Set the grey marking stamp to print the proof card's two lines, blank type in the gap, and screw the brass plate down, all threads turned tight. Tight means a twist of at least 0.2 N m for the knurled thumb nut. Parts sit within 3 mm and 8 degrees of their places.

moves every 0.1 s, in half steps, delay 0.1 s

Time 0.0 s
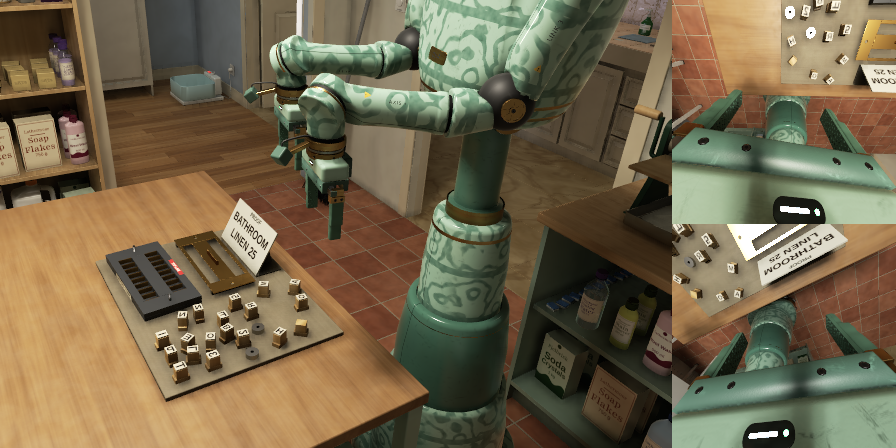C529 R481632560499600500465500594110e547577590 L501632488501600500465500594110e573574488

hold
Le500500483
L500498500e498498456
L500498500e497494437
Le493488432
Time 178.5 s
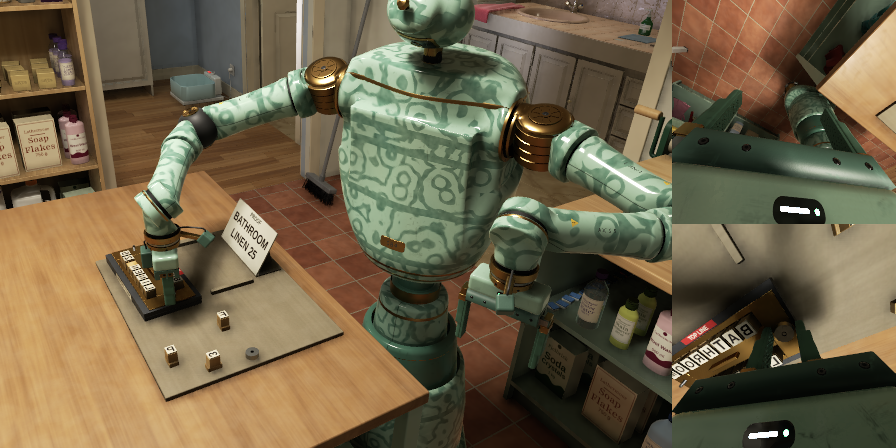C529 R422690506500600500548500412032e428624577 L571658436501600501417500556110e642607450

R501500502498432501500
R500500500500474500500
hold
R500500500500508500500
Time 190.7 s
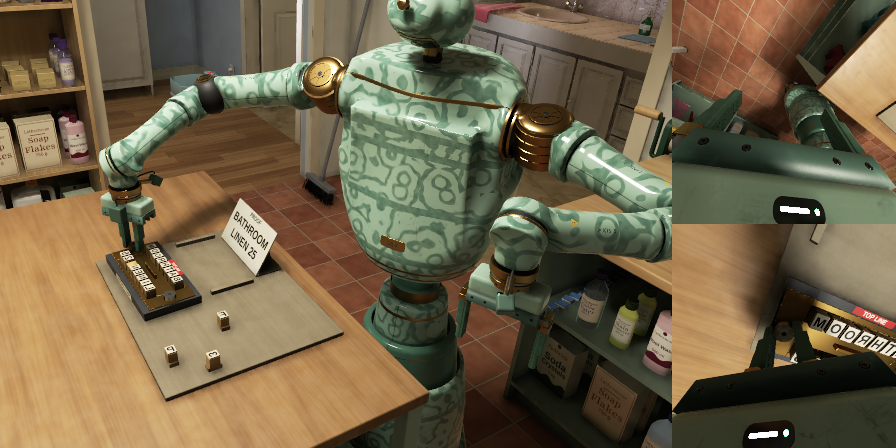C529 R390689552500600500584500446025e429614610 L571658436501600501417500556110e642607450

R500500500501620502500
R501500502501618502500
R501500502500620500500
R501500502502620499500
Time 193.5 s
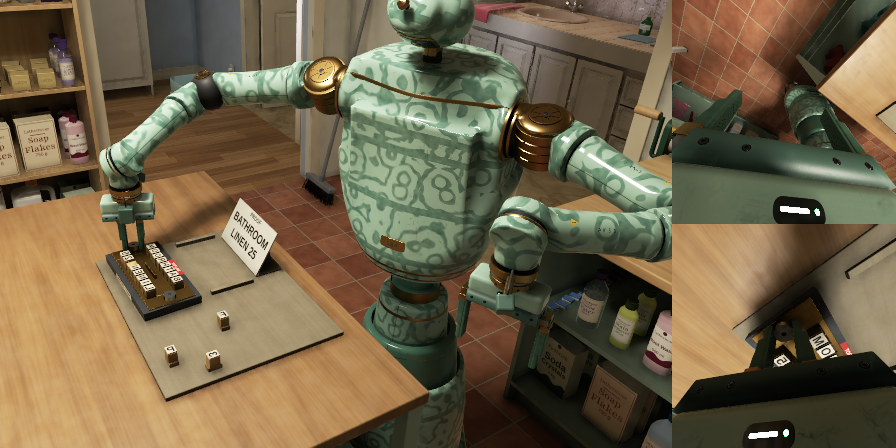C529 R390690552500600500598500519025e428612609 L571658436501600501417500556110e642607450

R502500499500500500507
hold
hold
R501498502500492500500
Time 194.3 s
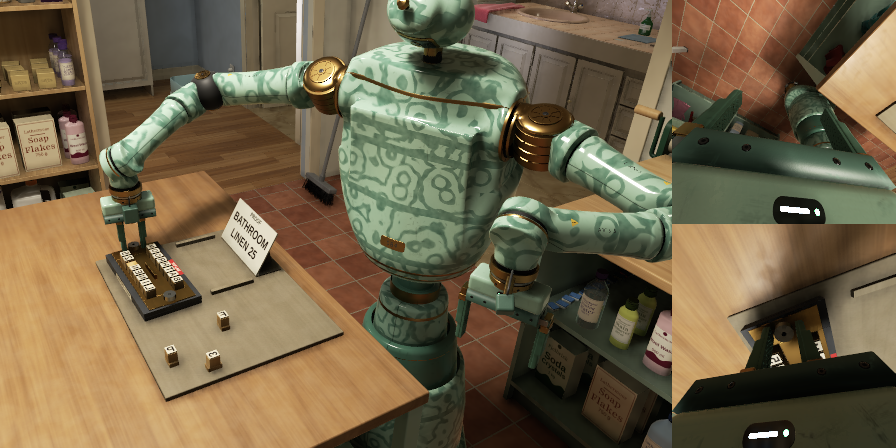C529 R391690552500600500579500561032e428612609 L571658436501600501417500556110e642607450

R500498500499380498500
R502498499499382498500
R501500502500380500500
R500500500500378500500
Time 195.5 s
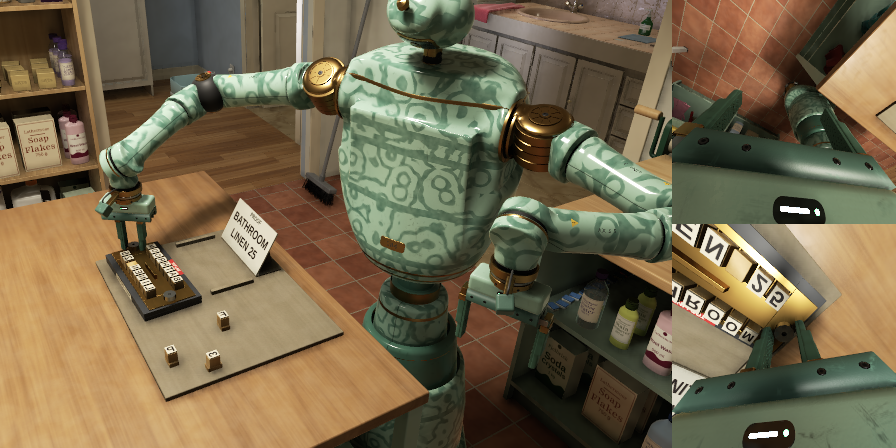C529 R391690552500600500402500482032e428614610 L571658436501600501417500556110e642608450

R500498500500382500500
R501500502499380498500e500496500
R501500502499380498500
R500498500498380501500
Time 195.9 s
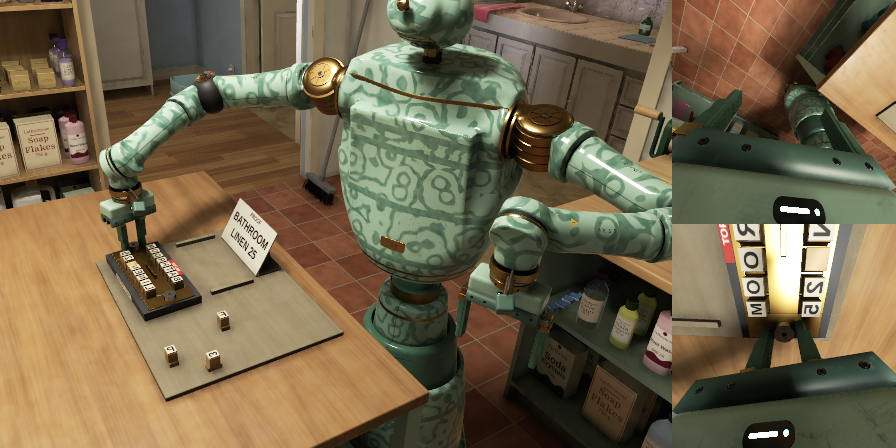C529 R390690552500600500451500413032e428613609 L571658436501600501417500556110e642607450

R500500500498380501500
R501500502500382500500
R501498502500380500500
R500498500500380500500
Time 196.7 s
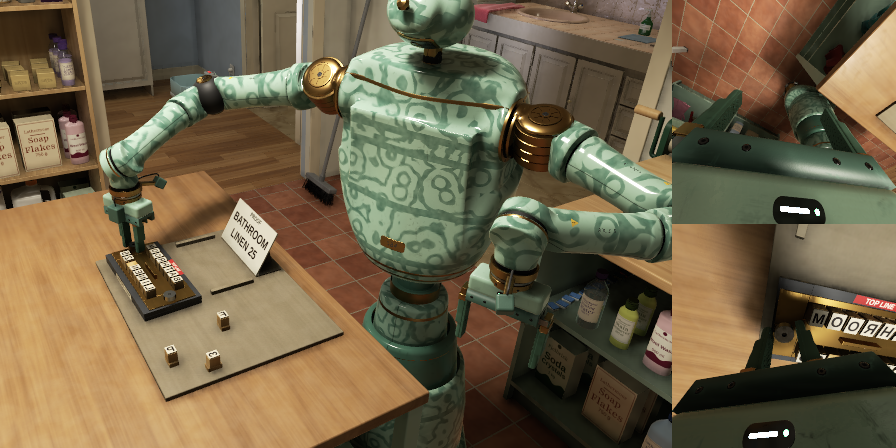C529 R390690552500600500593500463025e429615610 L571658436501600501417500556110e642607450

hold
R500500500500508500500
R500500500500550500500
R500500500500594500500
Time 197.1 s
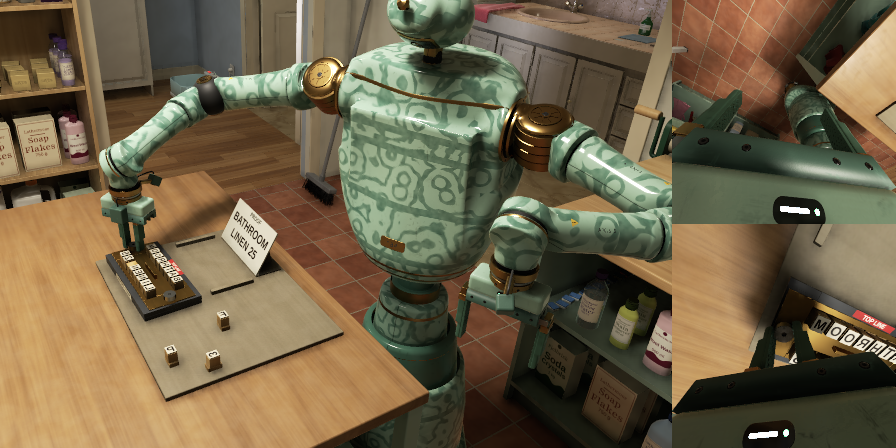C529 R390690552500600500594500466025e429615610 L571658436501600501417500556110e642607450

R500500500500616500500
R500500500500620500500
R500500500501620502500
R500500500501620502500e497490499
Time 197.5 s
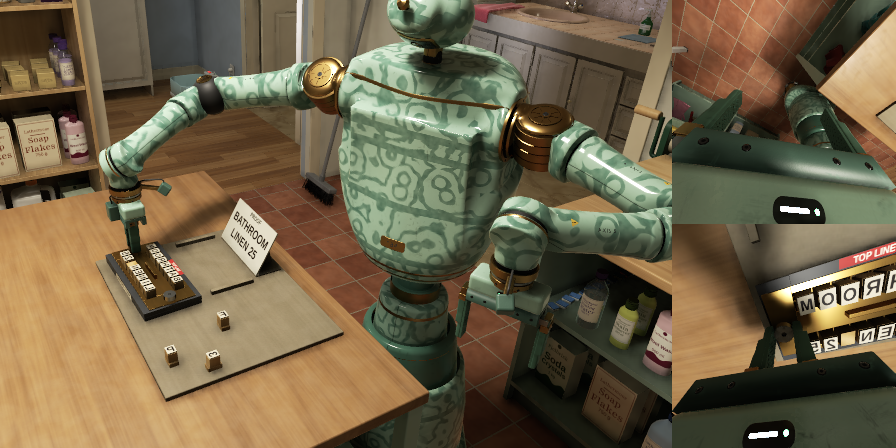C529 R391690552500600500533500406025e429615610 L571658436501600501417500556110e642607450

R501500502500620500500
R501500502502620499500
R501500502502620499500
R501500502502620499500
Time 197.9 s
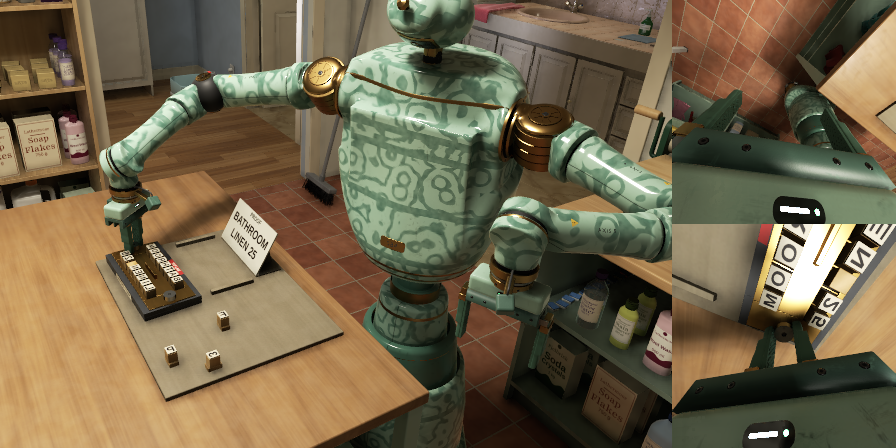C529 R391690552500600500448500415025e429613610 L571658436501600501417500556110e642607450

R501500502502618499500
R501500502502618499500
R501500502502620499500
R501500502502620499500
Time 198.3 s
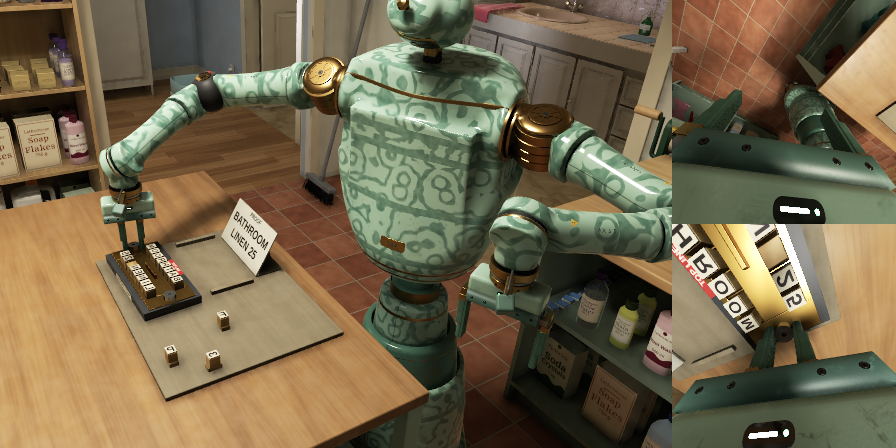C529 R390690552500600500401500486025e428613610 L571658436501600501417500556110e642607450

R501500502502620499500
R501500502500620500500
R501500502500620500500
R501500502500620500500
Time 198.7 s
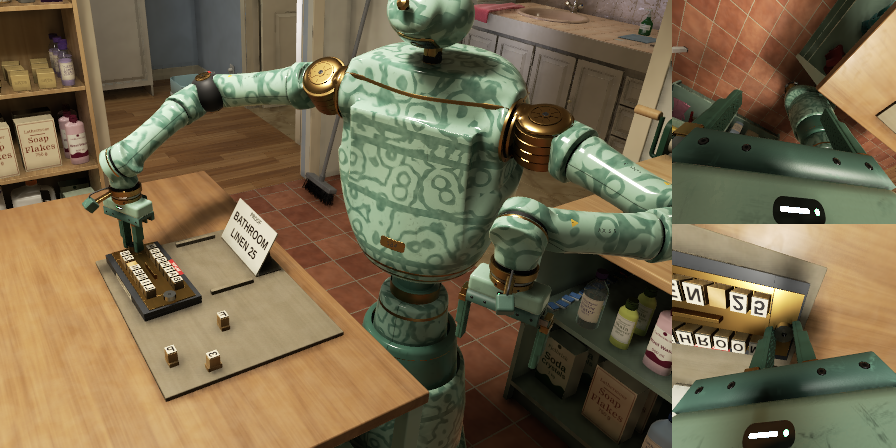C529 R390690552500600500427500568025e428613609 L571658436501600501417500556110e642607450

R503500501500620500500
R503500501500620500500
R503500501500618500500
R503500501502618499500
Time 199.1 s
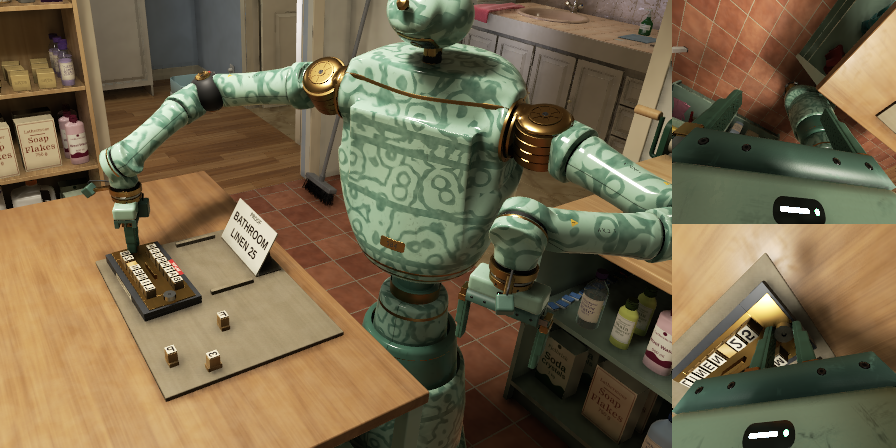C529 R390690552500600500507500600025e428613609 L571658436501600501417500556110e642607450

R503500501502620499500e496490495
R503500501500620500500
R503500501500618500500
R503500501502610499500
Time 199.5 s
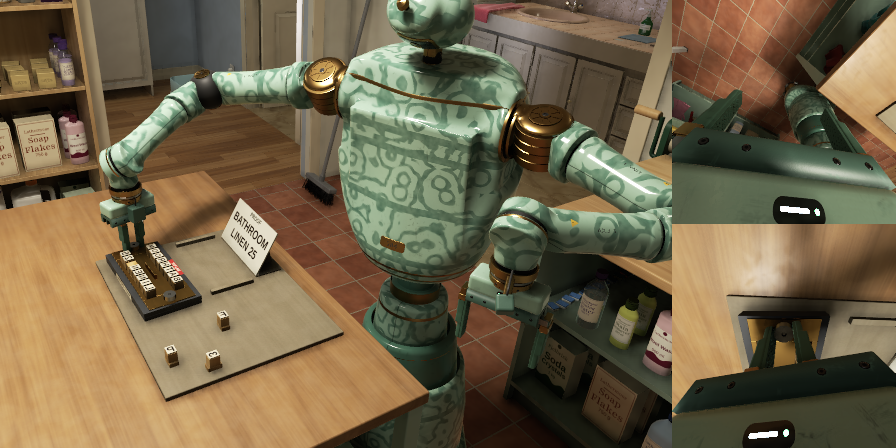C529 R390690552500600500581500558025e428611609 L571658436501600501417500556110e642608450

R502500499500572500500
R502500499500526500500
hold
hold
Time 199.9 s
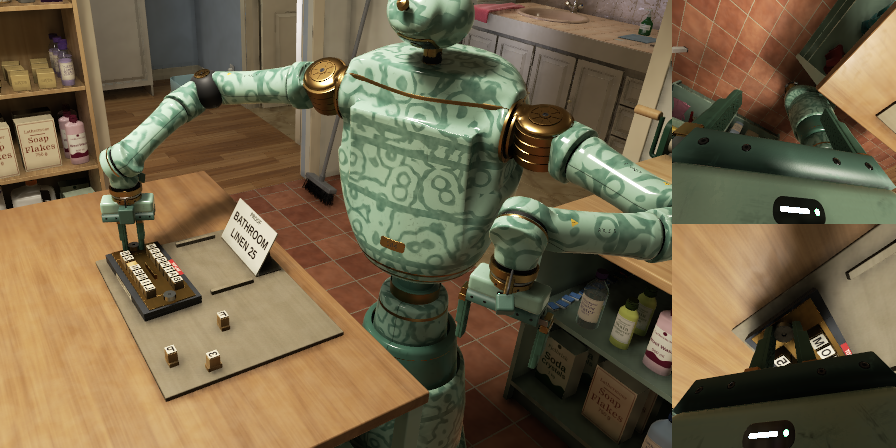C529 R390690552500600500598500519025e428611609 L571658436501600501417500556110e642608450

R500500500500500500510
R500500500500500500507
hold
hold
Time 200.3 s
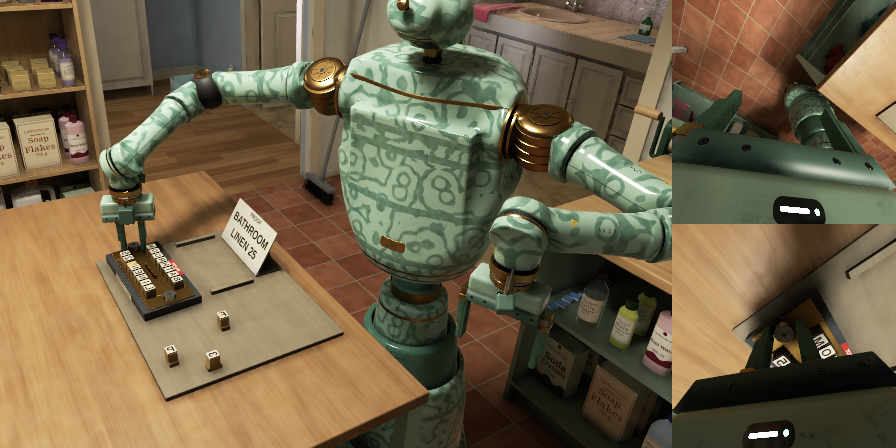C529 R390690552500600500598500519032e428611609 L571658436501600501417500556110e642608450

R501498502500492500500
R501498502500450500500
R500498500500406500500
R502500499500384500500
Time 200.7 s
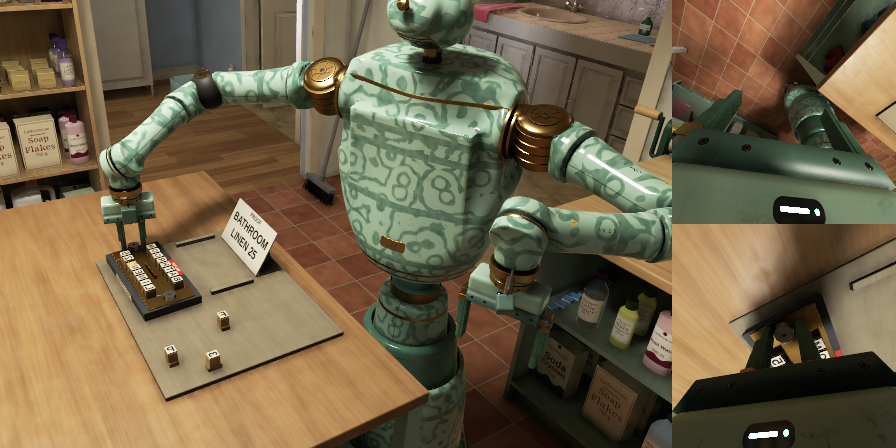C529 R390690552500600500586500552032e428611609 L571658436501600501417500556110e642608450

R503500501500380500500
R500498500499380498500
R500500500499382498500
R500500500500380500500
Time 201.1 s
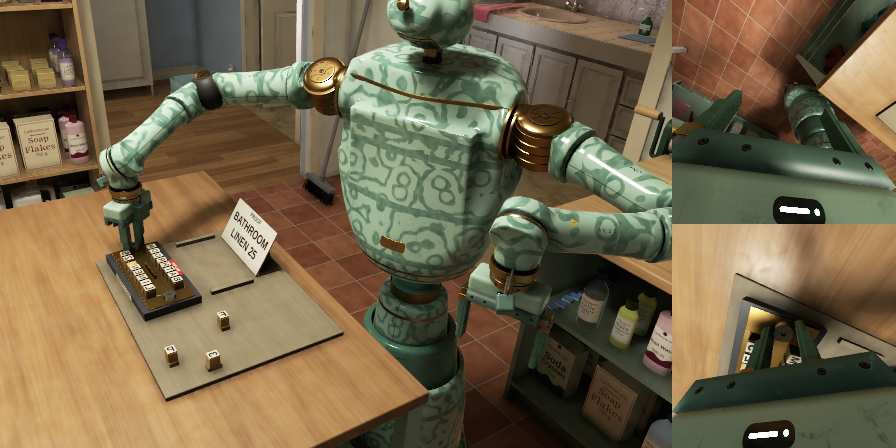C529 R391690552500600500525500597032e428612609 L571658436501600501417500556110e642608450

R501500502500380500500
R501498502500380500500
R500498500500380500500
R500498500500380500500
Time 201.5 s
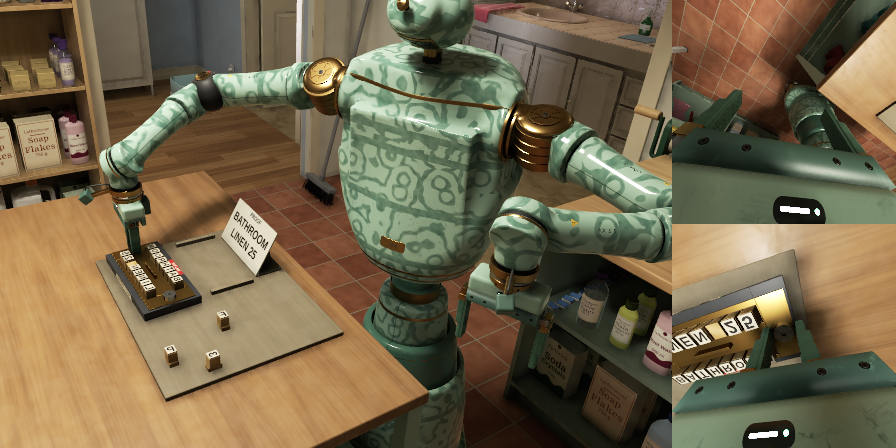C529 R390690552500600500432500573032e428613609 L571658436501600501417500556110e642608450

R501500502500380500500
R500500500500380500500
R501500502500382500500
R500500500500382500500e500496500
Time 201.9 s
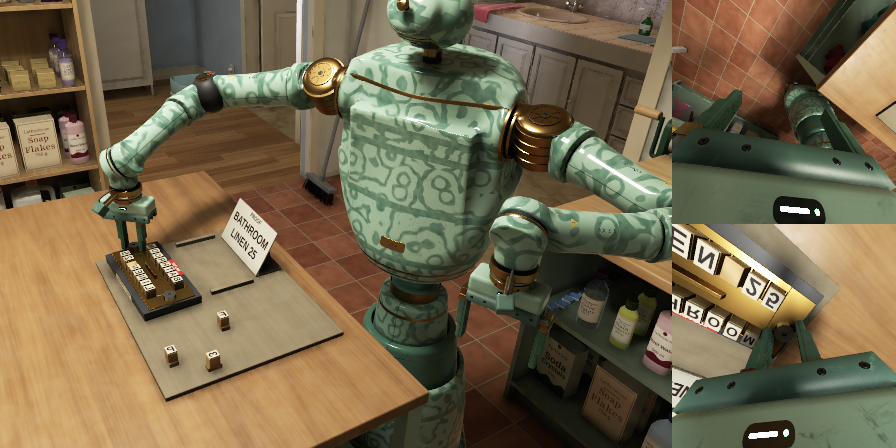C529 R391690552500600500400500494032e428614609 L571658436501600501417500556110e642608450

R500498500500380500500
R500498500500380500500
R501500502499380498500
R501500502499380498500
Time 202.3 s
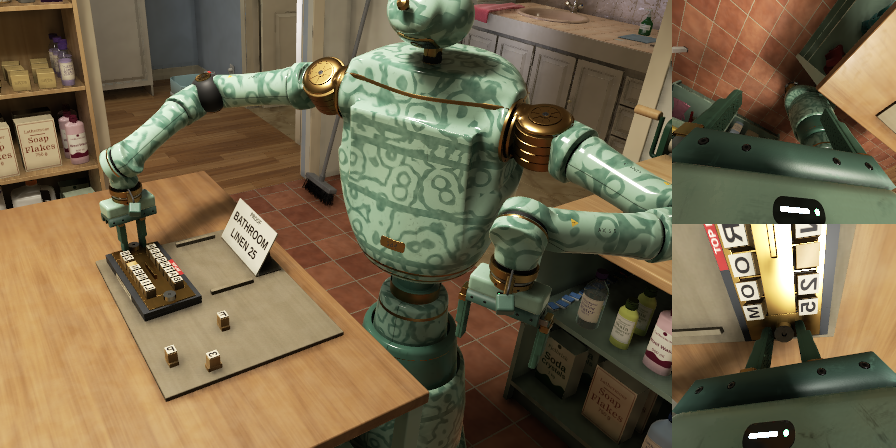C529 R391690552500600500442500419032e428614609 L571658436501600501417500556110e642607450

R500498500498380501500
R500500500498380501500
R500498500500380500500
R501500502500382500500
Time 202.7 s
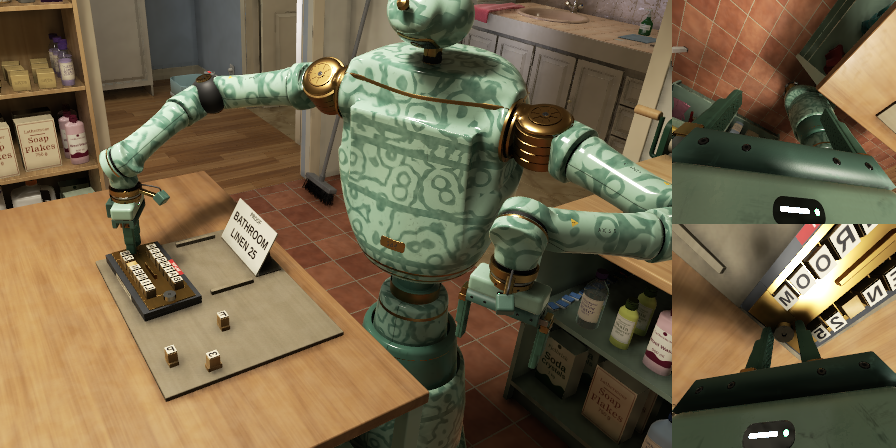C529 R391690552500600500516500401032e429614610 L571658436501600501417500556110e642607450

R500500500500382500500
R500500500500380500500
R500498500497390499480
R503500501499430498500
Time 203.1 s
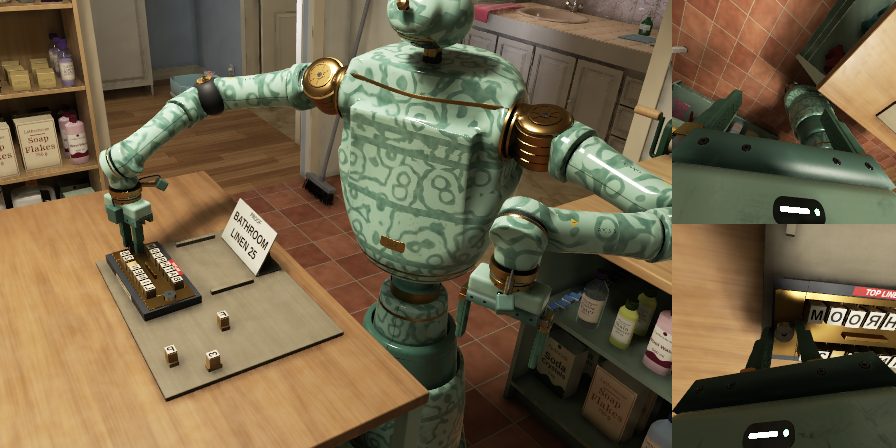C529 R390690552500600500590500457025e429615610 L571658436501600501417500556110e642607450

R501498502500474500500
hold
R501498502500510500500
R501498502500550500500
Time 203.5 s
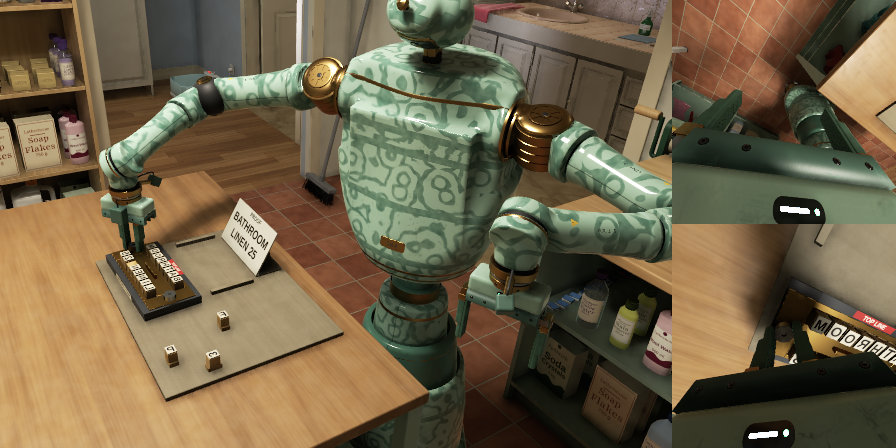C529 R390690552500600500594500466024e429615610 L571658436501600501417500556110e642607450

R501498502500594500500e497490499
R501498502500616500500
R501498502501618502500
R501498502503620501500
